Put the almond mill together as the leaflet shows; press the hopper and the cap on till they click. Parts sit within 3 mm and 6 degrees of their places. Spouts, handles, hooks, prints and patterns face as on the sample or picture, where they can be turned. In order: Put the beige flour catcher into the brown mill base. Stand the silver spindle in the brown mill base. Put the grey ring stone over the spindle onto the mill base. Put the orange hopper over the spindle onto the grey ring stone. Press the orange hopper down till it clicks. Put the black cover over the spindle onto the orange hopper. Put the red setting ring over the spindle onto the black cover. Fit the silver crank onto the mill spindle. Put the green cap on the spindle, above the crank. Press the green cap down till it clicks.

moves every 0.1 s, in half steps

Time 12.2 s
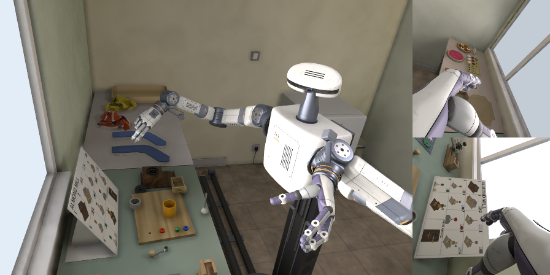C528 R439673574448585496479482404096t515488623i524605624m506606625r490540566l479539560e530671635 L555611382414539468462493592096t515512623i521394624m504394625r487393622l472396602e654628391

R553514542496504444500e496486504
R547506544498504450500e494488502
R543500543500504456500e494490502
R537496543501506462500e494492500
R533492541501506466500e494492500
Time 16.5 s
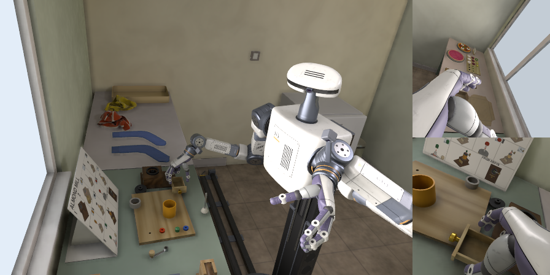C528 R483738580508595470403500475071t515503625i524590626m506589625r490540566l479539560e581710613 L555611382414539468462493592096t515512623i521394624m504394625r487393622l472396602e654627391

R502536488i500501500m500499500
R502522494t500506500i500498500m500497500r500500499l500500499
R500508498t500501500i500500499m500499500r499500500l499500500
R500504500t500505500i500497500m500497500r500500499l500500499
Rt500498500i500499500m500501500r500500501l500500501
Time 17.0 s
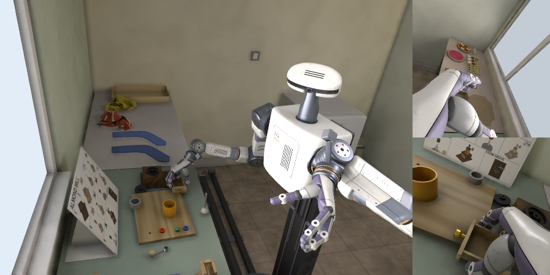C528 R483743578508595470403500475064t515508625i524588625m506586625r490540565l479539559e583711611 L555611382414539468462493592096t515512623i521394624m504394625r487393622l472396602e654627391

Rt500504500i500494500m500495500
Rt500504500i500495500m500495500
Rt500504500i500495500
Rt500499500i500495500m501500500
Rt500501500i500499500m500499500
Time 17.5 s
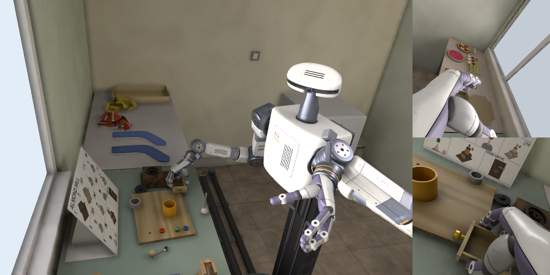C528 R483743578508595470403500475058t515509625i524582625m506583626r490540566l479539560e583711611 L555611382414539468462493592096t515512623i521394624m504394625r487393622l472396602e654627391

Rt500506500i500498500m500497500r500500499l500500499
Rt501512499i500497500m500495499r500500497l500500497
Rt501513499i499496500m500494499l501500497
R500496500t501511499i499495500r500500497
R500492500t500512499i499493500m500493499r500500497l501501497
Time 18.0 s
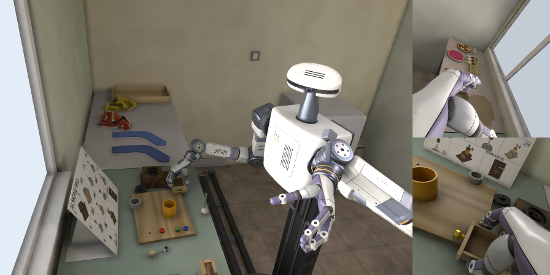C528 R483743578508595470403500475055t515511624i523582626m506582626r490540563l479539557e583711611 L555611382414539468462493592096t515512623i521394624m504394625r487393622l472396602e654627391

R500480500r500500497
R500466500r500500497
R500460500r500500497l500500498
R500466500
R500478500i500494499r500501497l500500498
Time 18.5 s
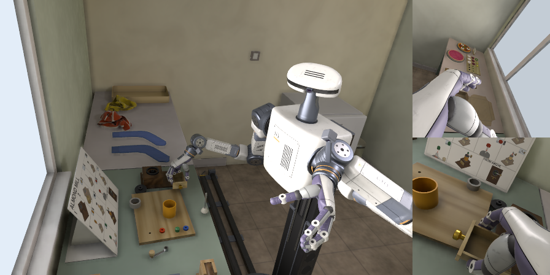C528 R484735578508595470403500475055t515511624i523582626m506582626r491540559l479540553e581710613 L555611382414539468462493592096t515512623i521394624m504394625r487393622l472396602e654627391

R500488500
R500496500
Rr499501499l500501499
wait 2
R500500506500492500500r500502499l500501499e494498504
R498498512500482500500
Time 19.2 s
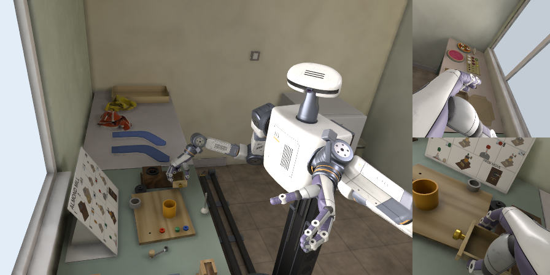C528 R484735579508595470404500473055t515511624i524582625m506582626r490542556l478541551e580710614 L555611382414539468462493592096t515512623i521394624m504394625r487393622l472396602e654627391

R493496524500464500500
R491494534500450500500
R491492542500440500500
R491490542500434500500
R493490542502434500500e431460538
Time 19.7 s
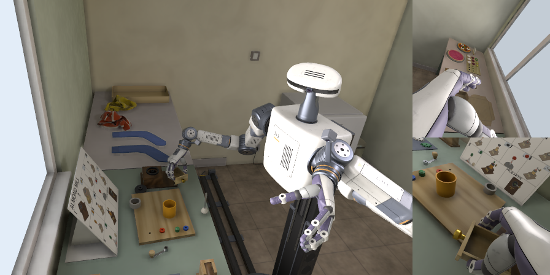C528 R482733587520595477424500435055t515511624i524582625m506582626r490543556l478542551e569701626 L555611382414539468462493592096t515512623i521394624m504394625r487393622l472396602e654628391

R493492542502434502500
R493494540500434500500
R493496540500434500500
R493502538500434500500
R495510536502434502500
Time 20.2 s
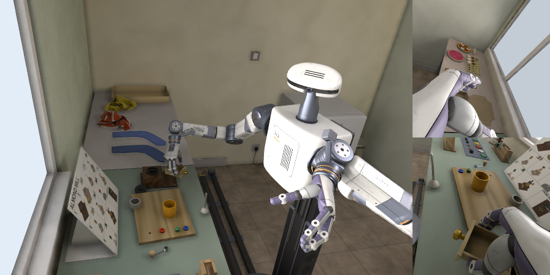C528 R481732598529595492472500404055t515511624i524582625m506582626r490543556l478542551e551692631 L555611382414539468462493592096t515512623i521394624m504394625r487393622l472396602e654628391

R495518532502434502500e432462502
R495524530500438500500e436460500
R493530524500450500500e446466496
R491534516500464502500e458476493
R492538508500478502500e470492487
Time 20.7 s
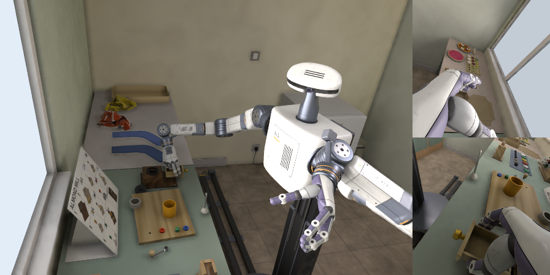C528 R479739605529596506519500402055t515511624i524582625m506582626r490543556l478542551e536683631 L555611382414539468462493592096t515512623i521394624m504394625r487393622l472396602e654628391

R492536502
R494528498
R496516498502500500500
R498506500
hold
